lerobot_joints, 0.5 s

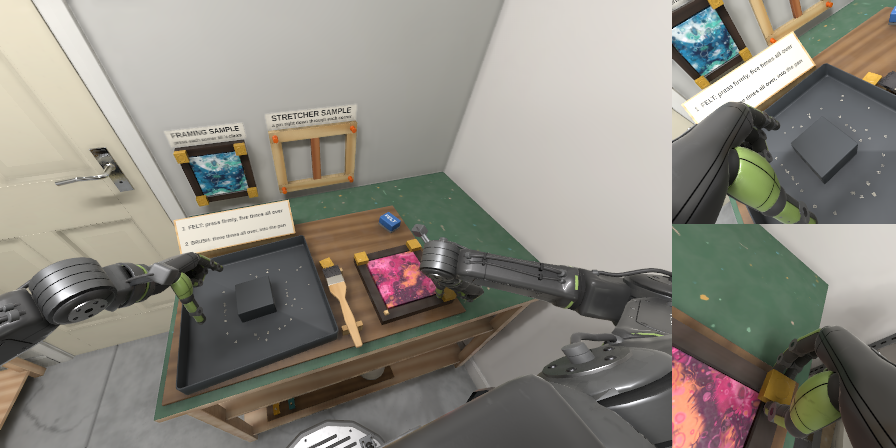R joints 15 69 -42 122 35 -108 139, 309 -419 845, 2 1 -100, -9 -100 -1, 26, tips 16 23 124, 25 64 125, 7 65 124, -10 43 56, -22 42 51. L joints 68 56 -78 120 59 -54 55, 443 121 961, -10 -28 -95, -94 33 0, 71, tips 16 12 123, 15 -106 124, 6 -44 74, -10 -40 67, -21 -39 60. Torso joints 456. Base. Camera 94 -25 1428, 67 -25 -70, -35 -94 0
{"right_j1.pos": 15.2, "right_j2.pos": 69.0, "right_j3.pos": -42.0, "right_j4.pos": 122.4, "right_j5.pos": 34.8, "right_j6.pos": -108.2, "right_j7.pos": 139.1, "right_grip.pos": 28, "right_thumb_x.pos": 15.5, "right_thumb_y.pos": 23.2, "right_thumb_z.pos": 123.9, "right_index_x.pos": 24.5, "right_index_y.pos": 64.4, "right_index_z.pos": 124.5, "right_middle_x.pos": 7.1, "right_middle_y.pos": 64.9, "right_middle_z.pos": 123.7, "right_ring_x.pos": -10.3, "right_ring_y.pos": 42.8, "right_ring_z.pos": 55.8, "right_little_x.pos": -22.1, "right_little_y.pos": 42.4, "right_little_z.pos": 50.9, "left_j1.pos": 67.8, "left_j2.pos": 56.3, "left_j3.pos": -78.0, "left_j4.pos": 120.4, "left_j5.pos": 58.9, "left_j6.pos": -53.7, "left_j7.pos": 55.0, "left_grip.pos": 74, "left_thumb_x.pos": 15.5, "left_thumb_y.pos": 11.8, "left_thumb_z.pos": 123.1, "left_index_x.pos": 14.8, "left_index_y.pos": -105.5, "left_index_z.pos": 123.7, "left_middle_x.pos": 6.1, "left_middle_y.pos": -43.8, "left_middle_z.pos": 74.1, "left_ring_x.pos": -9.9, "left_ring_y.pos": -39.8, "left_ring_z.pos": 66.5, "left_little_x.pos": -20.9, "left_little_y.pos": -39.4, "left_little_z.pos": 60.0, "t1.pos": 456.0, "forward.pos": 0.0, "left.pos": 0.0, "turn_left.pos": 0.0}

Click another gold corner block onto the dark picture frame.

{"right_j1.pos": 15.8, "right_j2.pos": 69.4, "right_j3.pos": -41.3, "right_j4.pos": 124.1, "right_j5.pos": 36.4, "right_j6.pos": -110.3, "right_j7.pos": 138.8, "right_grip.pos": 12, "right_thumb_x.pos": 19.0, "right_thumb_y.pos": 59.7, "right_thumb_z.pos": 110.1, "right_index_x.pos": 21.7, "right_index_y.pos": 47.9, "right_index_z.pos": 119.0, "right_middle_x.pos": 5.8, "right_middle_y.pos": 49.2, "right_middle_z.pos": 117.9, "right_ring_x.pos": -10.6, "right_ring_y.pos": 42.4, "right_ring_z.pos": 55.6, "right_little_x.pos": -21.4, "right_little_y.pos": 41.5, "right_little_z.pos": 51.5, "left_j1.pos": 67.9, "left_j2.pos": 56.5, "left_j3.pos": -77.9, "left_j4.pos": 120.6, "left_j5.pos": 59.1, "left_j6.pos": -53.7, "left_j7.pos": 54.9, "left_grip.pos": 74, "left_thumb_x.pos": 15.4, "left_thumb_y.pos": 11.8, "left_thumb_z.pos": 123.1, "left_index_x.pos": 14.8, "left_index_y.pos": -105.5, "left_index_z.pos": 123.8, "left_middle_x.pos": 5.7, "left_middle_y.pos": -43.9, "left_middle_z.pos": 74.1, "left_ring_x.pos": -9.9, "left_ring_y.pos": -39.8, "left_ring_z.pos": 66.2, "left_little_x.pos": -20.7, "left_little_y.pos": -39.4, "left_little_z.pos": 60.0, "t1.pos": 455.8, "forward.pos": 0.0, "left.pos": 0.0, "turn_left.pos": 0.0}
